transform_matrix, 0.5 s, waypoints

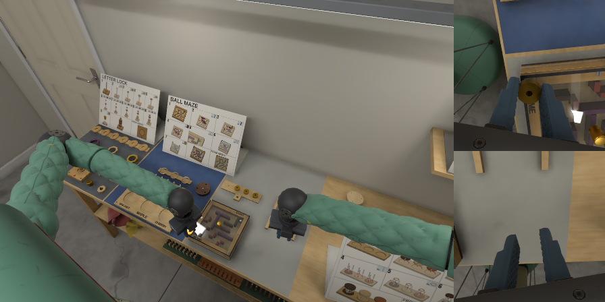R 570 -175 142, 0 0 -100, 19 -98 0, 24. L 463 157 65, 0 0 -100, 95 -32 0, 24. Base. Camera 148 -209 989, 59 34 -73, 47 -88 -4
right matrix: 0.981 0.193 -0.001 0.570 0.193 -0.981 -0.004 -0.175 -0.001 0.003 -1.000 0.142; gripper: 0.024
left matrix: 0.318 0.948 -0.003 0.463 0.948 -0.318 0.002 0.157 0.001 -0.003 -1.000 0.065; gripper: 0.024
base: 0.000 0.000 0.000

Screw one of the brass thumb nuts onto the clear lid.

left matrix: 0.318 0.948 -0.003 0.463 0.948 -0.318 0.001 0.157 0.000 -0.003 -1.000 0.053; gripper: 0.000
